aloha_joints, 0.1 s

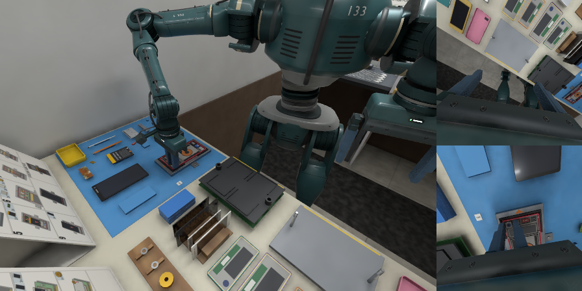R joints 74 74 -111 116 68 -60 70, 331 -339 32, 0 0 -100, -35 -94 0, 17. L joints 86 45 -76 118 -87 101 -106, 386 158 272, 0 0 -100, 0 -100 0, 110. Torso joints 457. Base. Camera 763 -2 532, -73 -29 -62, -40 92 3
[1.508, 0.783, -1.328, 2.067, -1.515, 1.766, -1.858, 1.00, 1.292, 1.286, -1.933, 2.027, 1.182, -1.054, 1.217, 0.16, 0.457, 0.000, 0.000, 0.000]

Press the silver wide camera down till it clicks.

[1.508, 0.783, -1.328, 2.067, -1.515, 1.766, -1.858, 1.00, 1.293, 1.296, -1.932, 2.032, 1.183, -1.056, 1.211, 0.16, 0.457, 0.000, 0.000, 0.000]
